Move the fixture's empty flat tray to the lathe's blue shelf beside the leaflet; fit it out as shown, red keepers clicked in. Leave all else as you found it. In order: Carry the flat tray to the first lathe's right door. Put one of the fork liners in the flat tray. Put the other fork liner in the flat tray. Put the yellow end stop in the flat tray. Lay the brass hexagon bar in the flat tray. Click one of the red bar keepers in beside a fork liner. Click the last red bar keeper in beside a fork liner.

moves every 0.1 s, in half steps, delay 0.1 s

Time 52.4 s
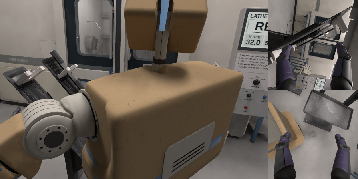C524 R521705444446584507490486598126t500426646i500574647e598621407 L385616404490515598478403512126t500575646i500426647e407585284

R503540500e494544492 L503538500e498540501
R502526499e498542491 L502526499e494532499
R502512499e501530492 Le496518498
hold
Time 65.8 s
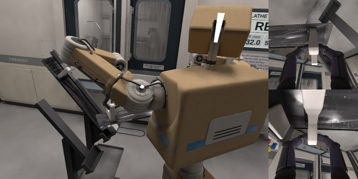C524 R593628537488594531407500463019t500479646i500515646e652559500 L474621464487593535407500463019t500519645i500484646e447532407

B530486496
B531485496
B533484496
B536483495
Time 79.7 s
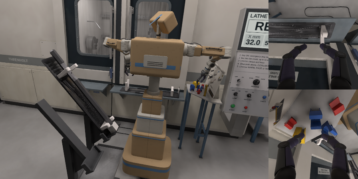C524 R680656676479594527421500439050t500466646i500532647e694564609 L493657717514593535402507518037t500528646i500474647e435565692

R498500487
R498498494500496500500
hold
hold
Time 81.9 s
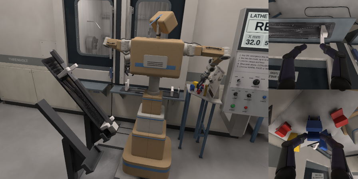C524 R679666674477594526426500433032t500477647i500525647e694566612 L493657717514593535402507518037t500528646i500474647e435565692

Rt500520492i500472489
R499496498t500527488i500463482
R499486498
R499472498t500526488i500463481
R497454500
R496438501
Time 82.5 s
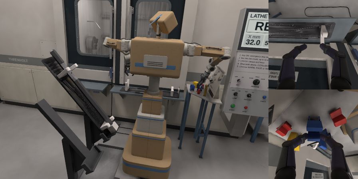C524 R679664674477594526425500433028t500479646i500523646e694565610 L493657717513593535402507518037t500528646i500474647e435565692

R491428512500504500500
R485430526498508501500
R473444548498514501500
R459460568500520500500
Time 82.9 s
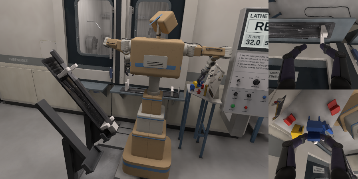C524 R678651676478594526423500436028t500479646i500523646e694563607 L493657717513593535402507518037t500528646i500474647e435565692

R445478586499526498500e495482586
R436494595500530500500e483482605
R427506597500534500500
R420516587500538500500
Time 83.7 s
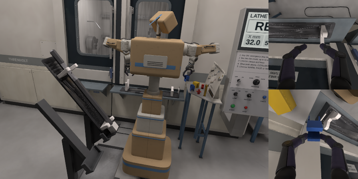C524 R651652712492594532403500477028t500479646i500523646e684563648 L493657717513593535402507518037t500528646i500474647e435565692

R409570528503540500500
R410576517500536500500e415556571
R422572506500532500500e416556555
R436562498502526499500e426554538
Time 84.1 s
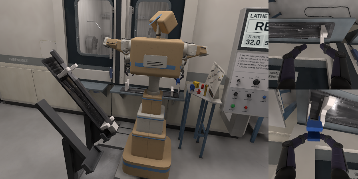C524 R631667720502594533400500505028t500479646i500523646e667574666 L493657717514593535402507518037t500528646i500474647e435565692

R456544495502518499500e450540520
R475528494501510502500e468526511
R489512496501506502500
hold
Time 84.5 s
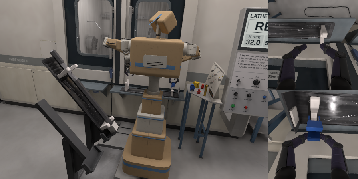C524 R621678720506594533402500520028t500479646i500523646e655582672 L493657717514593535402508518037t500528646i500474647e435565692

hold
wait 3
R503496498
hold
R503498498
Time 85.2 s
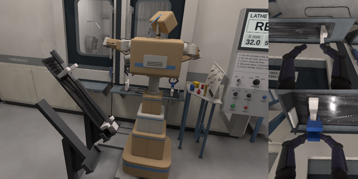C524 R621679720507594533402500521028t500479646i500523646e655582672 L493657717514593535402508518037t500528646i500474647e435565692

hold
hold
R502504499498498501500
R502514499496496501500
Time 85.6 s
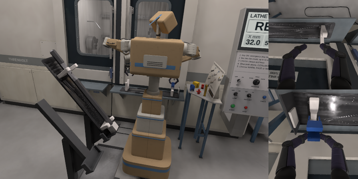C524 R621679720507594533402500521028t500479646i500523646e655582672 L493657717514593535402508518037t500528646i500474647e435565692

R503526500496498501500
R502534499497498502500
R502536499
R502534499
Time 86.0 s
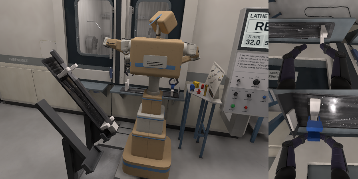C524 R621684720505595530402499519028t500479646i500523646e654585672 L493657717514593535402508518037t500528646i500474647e435565692

R500532497500500500500
R500528497
R500520497
R500510497
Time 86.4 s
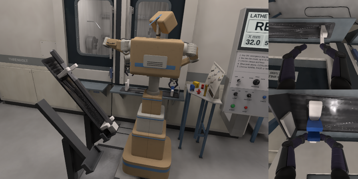C524 R621692721505595530402499519028t500479646i500523646e651590671 L493657717514593535402508518037t500528646i500474647e435565692

hold
hold
Rt500519493i500471488
Rt500507498i500489497
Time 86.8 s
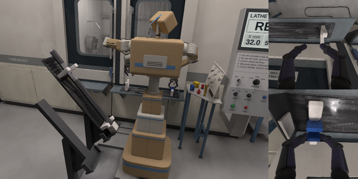C524 R621693721505595530402499519028t500479645i500523646e650591671 L493657717514593535402508518037t500528646i500474647e435565692

R499498496t500499500i500501500
R499496496t500497500i500503500
R500490497t500496500i500504500
R500480497t500489500i500509500
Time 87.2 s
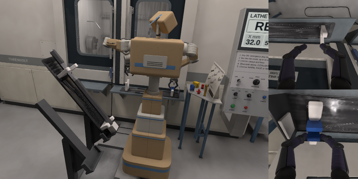C524 R621693720505595530402499519033t500476646i500526646e650591671 L493657717514593535402508518037t500528646i500474647e435565692

R500462497i500507500
R502446496t500494500i500504500
R505430496t500499500e520454507
R508420491
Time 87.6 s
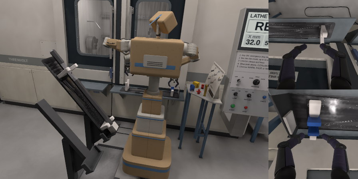C524 R621686720505595530402499519050t500466646i500533646e653587671 L493657717514593535402508518037t500528646i500474647e435565692

R517416480500498500500
R528416467500496500500
R543418451500494500500
R555424437499494498500
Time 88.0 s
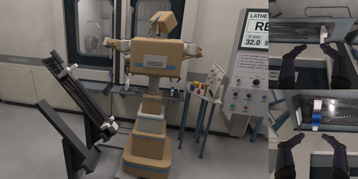C524 R624669717504595531402499517050t500466646i500533646e662576669 L493657717514593535402508518037t500528646i500474647e435565692

R564434425499492498500
R569444419500492500500
R574458412500490500500e575470404
R577472410502490499500e569478389
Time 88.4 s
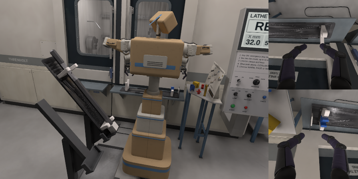C524 R637655702503595532401499512050t500466646i500533646e678567656 L493657717514593535402508518037t500528646i500474647e435565692

R576492411502490499500
R574506412500490500500
R564514422500492500500
R554518432502494499500
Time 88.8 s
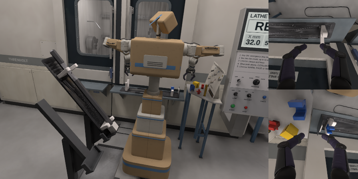C524 R653652683501594534400500504050t500466646i500533646e691565629 L493657717514593535402508518037t500528646i500474647e435565692

R537516452502496499500
R524512472500496500500
R510504487
hold
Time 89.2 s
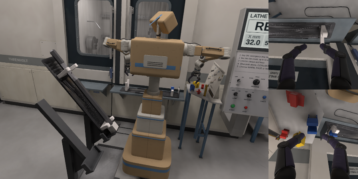C524 R662656673500594534400500501050t500466646i500533646e694566611 L493657717514593535402507518037t500528646i500474647e435565692

hold
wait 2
R496498498
hold
hold
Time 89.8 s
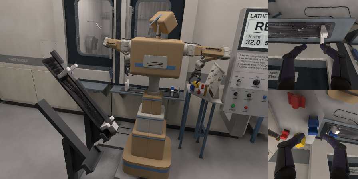C524 R662656673500594534400500500050t500466646i500533646e694566610 L493657717514593535402507518037t500528646i500474647e435565692

hold
R497508500
R499522498499502498500
R499544498
R502560499
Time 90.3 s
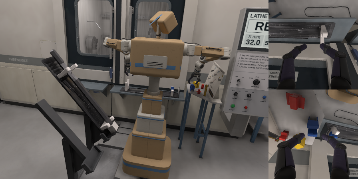C524 R662659673500594534400500501050t500466646i500533646e694567612 L493657717514593535402507518037t500528646i500474647e435565692

R500562497
R500554497
R499538498
R498520497
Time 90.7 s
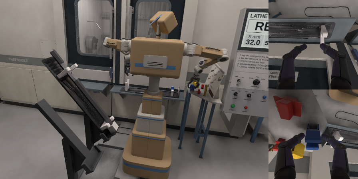C524 R662672673501594533400500501050t500466646i500533646e693571617 L493657717514593535402507518037t500528646i500474647e435565692

R498506497
hold
hold
R500498500t500505500i500495500
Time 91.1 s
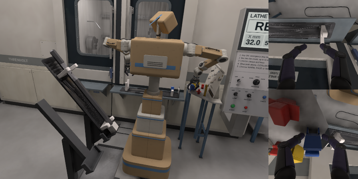C524 R662675673501594534400500501050t500466646i500533646e693573618 L493657717514593535402507518037t500528646i500474647e435565692

R500500500
R499502498t500505500
Rt500505500i500495500
R499500498t500505500
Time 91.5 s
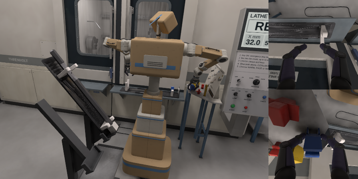C524 R662676673501594534400500501040t500472646i500528646e692573618 L493657717514593535402507518037t500528646i500474647e435565692

R499500498t500505500i500496500
Rt500505500i500496500
R498500497t500501500i500500501
R498498497t500509497i500486496
R499496498t500519493i500472489
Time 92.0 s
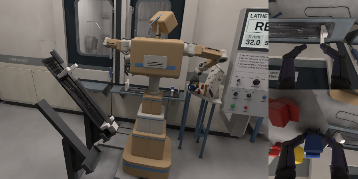C524 R662676673501594534400500501032t500476646i500525647e692573618 L493657717514593535402507518037t500528646i500474647e435565692

R500486500t500525488i500463481
R499474498t500525489i500464482
R499456498t500526489i500463482
R496440501t500525489
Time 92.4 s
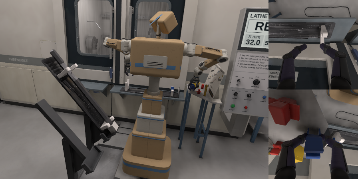C524 R662674673501594534400500501028t500478645i500523646e693572617 L493657717514593535402507518037t500528646i500474647e435565692

R486434505500502500500
R472440513e501482522
R454460525500502500500e493490560
R433480537500504500500
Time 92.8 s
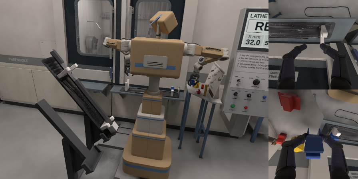C524 R659661674501594534400500502028t500479645i500523646e693568616 L493657717513593535402507518037t500528646i500474647e435565692

R416502548499506498500
R402516556499506498500
R393522557500506500500
R390522557500508500500e404524639
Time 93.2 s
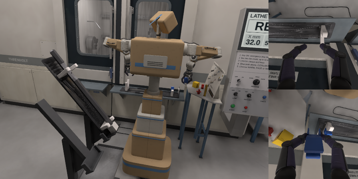C524 R643661684502594534400501505028t500479645i500523646e686571642 L493657717513593535402507518037t500528646i500474647e435565692

R392522556500508500500e391522621
R393520557502506499500e389524598
R392520556502506499500e389528578
R392522556501506502500e385526561
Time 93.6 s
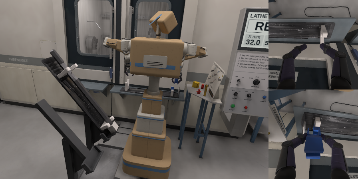C524 R620667697504594533401501511028t500479645i500523646e665576667 L493657717514593535402507518037t500528646i500474647e435565692

R395522556501506502500
R398520554501506502500
R409518548501506502500
R424514539502504499500
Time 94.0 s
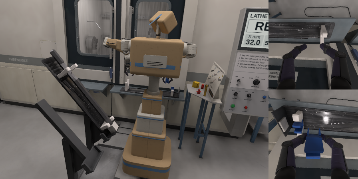C524 R597672710506594533401501516028t500479645i500523646e640582678 L493657717514593535402508518037t500528646i500474647e435565692

R448510527
R468504517501502502500
R488500507
R498498501
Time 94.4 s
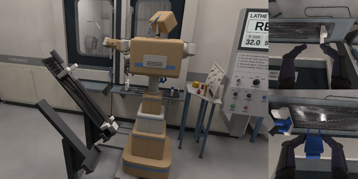C524 R584675717507594533402501518028t500479645i500523646e626584680 L493657717514593535402508518037t500528646i500474647e435565692

R502498499
hold
B501501499
B502509499
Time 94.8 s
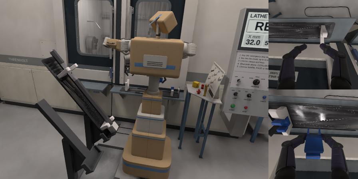C524 R584675717507594533402500519028t500479645i500523646e625585680 L493657717514593535402508518037t500528646i500474647e435565692

B503522499
B505536499
B507547499
B509555499
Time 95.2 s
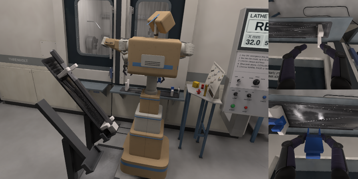C524 R577675720506594533402500519028t500479645i500523646e617585683 L486657720513593535402507518037t500528646i500474647e427565695

B509557499
B508556498
B507548499
L508494494500500500500 B506538499
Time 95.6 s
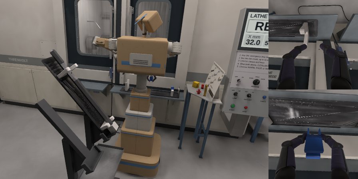C524 R554675728507594533402501519028t500479645i500523646e595585690 L462657729514593535402508519037t500528646i500474647e405565704

B503523499
B501510500
B500510500
B500520500
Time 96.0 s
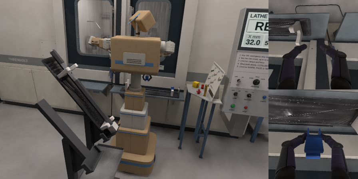C524 R544675731507594533402500519028t500479645i500523646e586585694 L453657732514593535402508519037t500528646i500474647e395565708

B500532499
L486502501 B500543499
B500551499
B501556499
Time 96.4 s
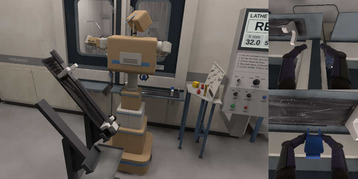C524 R532675734507594533402500520028t500479645i500523646e572585696 L440657735514593535402508519037t500528646i500474647e381565710

B501561499
B500563499
B500560499
B500557499
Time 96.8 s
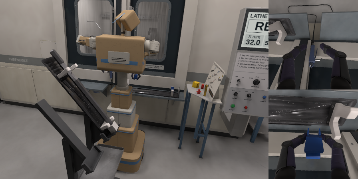C524 R507675739507594533402500520028t500479645i500523646e548585701 L416657740515593534402508519037t500528646i500474647e357565715

B500548499
B500540499
B500528500
B500517500
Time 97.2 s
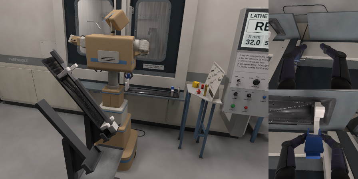C524 R486675743507594533402501520028t500479645i500523646e528585705 L395657745515593534402508520037t500528646i500474647e337565720

hold
hold
hold
hold
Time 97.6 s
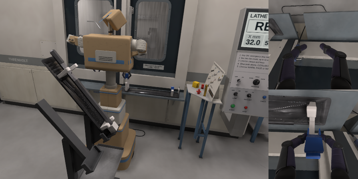C524 R483675744507594533402500520028t500479645i500523646e524585706 L391657745515593535402508520037t500528646i500474647e333565721

hold
Rt500524490i500462481
hold
hold
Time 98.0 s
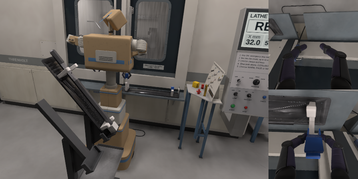C524 R482675744507594533402500520028t500478645i500523646e523585706 L391657745515593534402508520037t500528646i500474647e333565721

R505504496
R508516494500498500500
R511532494
R511544494500496503500
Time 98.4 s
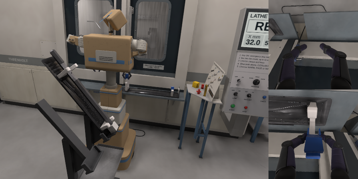C524 R483677743507594533402501520028t500478645i500523646e524586706 L391657745515593534402508520037t500528646i500474647e333565721

R508556494
R505560496
R500554497
R500544497
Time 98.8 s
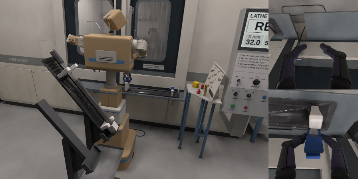C524 R485689743506595532402500518028t500478645i500523646e523592703 L391657745515593534402508520037t500528646i500474647e333565721

R500540497
R500536497
R502530496
R502528496
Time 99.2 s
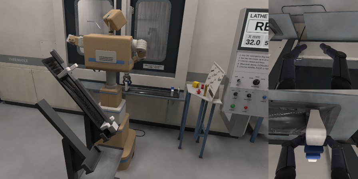C524 R484699743506595532402500518028t500478645i500523646e519598700 L391657745515593534402508520037t500528646i500474647e333565721

R503518498
R502508499
hold
R502502496
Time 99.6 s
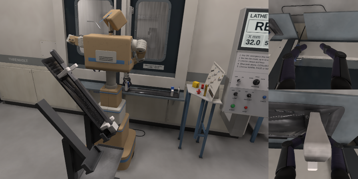C524 R484703743506594533402500518028t500478645i500523646e517601699 L391657745515593534402508520037t500528646i500474647e333565721

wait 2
Rt500513496i500479493
R502500496t500501500i500499500
Rt500498500i500502500
R502498496t500496500i500504500
R500490497t500489500i500509500
R502478499t500483500i500516500
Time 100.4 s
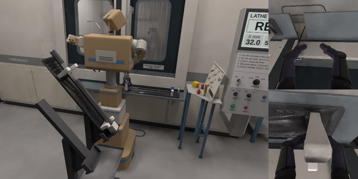C524 R484703743505594532402499518034t500476646i500526646e518601699 L391657745515593534402508520037t500528646i500474647e333565721

R502462499t500487500i500512500e509474516
R503446498t500494500i500506500
R506432495499500498500
R514424495499498498500
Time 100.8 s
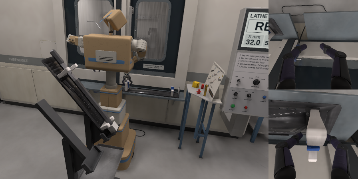C524 R484696743505594533402499518062t500460646i500539647e521596701 L391657745515593534402508520037t500528646i500474647e333565721

R532428493497492500500
R554434489494488499500
R579446486492482499500
R598454481490476497500e598448487
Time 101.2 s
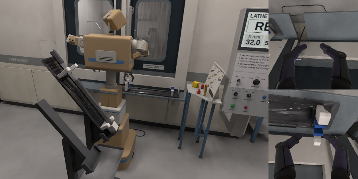C524 R491682742504595532401500513062t500460646i500539647e532587704 L391657745515593534402508520037t500528646i500474647e333565721

R609460479490474497500e599450476
R613462478490472497500e601448465
R616462478490472500500
R616462478489472498500
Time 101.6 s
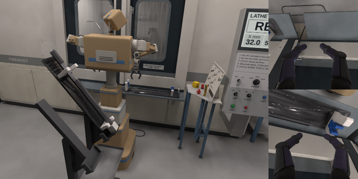C524 R513673738501596526400502494062t500460646i500539647e554576699 L391657745515593534402508520037t500528646i500474647e333565721

R614464479490472497500
R614464479490472497500
R613462478489474498500
R613462478489474498500
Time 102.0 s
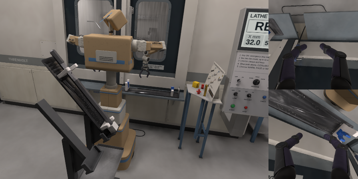C524 R537665733497598519404503473062t500460646i500539647e571567686 L391657745515593534402508520037t500528646i500474647e333565721

R616462478490472497500e533464458
R612464479490472497500e523468468
R596468481493476498500e510476477
R581472485493480498500
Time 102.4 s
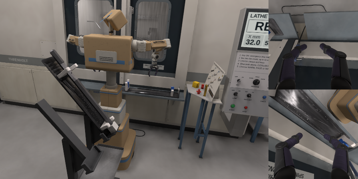C524 R562658729495599512411501454062t500460646i500539647e579560676 L392657745515593535402508520037t500528646i500474647e333565721

R557478490496486498500
R534488492496492498500
R514492495
R503494498
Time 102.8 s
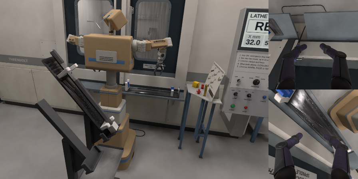C524 R575654726494600507417499445062t500460646i500539647e581557673 L392657745514593534402508520037t500528646i500474647e333565721

hold
hold
R499498498
B500492500
B500478500
